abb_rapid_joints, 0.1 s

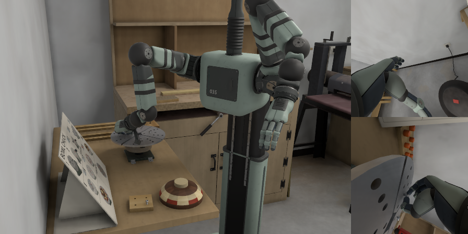R joints 111 2 10 118 68 -11 39, 302 -392 114, -66 -42 -62, 54 -84 0, 2, tips 14 27 90, 15 47 92, 6 37 58, -8 35 51. L joints 159 -13 -51 131 -41 -3 -12, 416 352 319, -1 1 -100, -98 -18 0, 81, tips 13 31 88, 18 -110 90, 4 -111 90, -11 -111 88. Torso joints 819. Base. Camera 1191 690 654, -71 -63 -32, -66 75 1
T_ROB_R: MoveAbsJ [111.4,1.7,9.8,118.3,67.6,-10.9,39.4], vmax, fine, tool0;
T_ROB_R: g_MoveTo 1.7;
T_ROB_R: Set_thumb [14.0,27.3,90.5];
T_ROB_R: Set_index [15.5,46.6,91.7];
T_ROB_R: Set_middle [5.7,36.6,57.9];
T_ROB_R: Set_ring [-8.5,34.9,51.2];
T_ROB_L: MoveAbsJ [158.7,-13.1,-50.8,131.5,-41.2,-3.4,-11.8], vmax, fine, tool0;
T_ROB_L: g_MoveTo 80.6;
T_ROB_L: Set_thumb [12.8,31.2,88.5];
T_ROB_L: Set_index [18.1,-110.3,89.6];
T_ROB_L: Set_middle [3.7,-111.1,90.3];
T_ROB_L: Set_ring [-10.7,-110.7,88.2];
Set_torso [819.2];
Set_base [0.0,0.0,0.0];

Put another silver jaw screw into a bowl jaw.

T_ROB_R: MoveAbsJ [111.2,1.4,10.0,118.3,67.7,-11.1,39.7], vmax, fine, tool0;
T_ROB_R: g_MoveTo 0.2;
T_ROB_R: Set_thumb [14.7,29.8,89.4];
T_ROB_R: Set_index [15.7,44.6,90.5];
T_ROB_R: Set_middle [5.7,36.6,57.8];
T_ROB_R: Set_ring [-8.5,34.9,51.1];
T_ROB_L: Set_thumb [12.8,31.4,88.4];
T_ROB_L: Set_index [18.1,-110.8,89.8];
T_ROB_L: Set_middle [3.7,-110.4,90.6];
T_ROB_L: Set_ring [-10.6,-110.9,88.1];
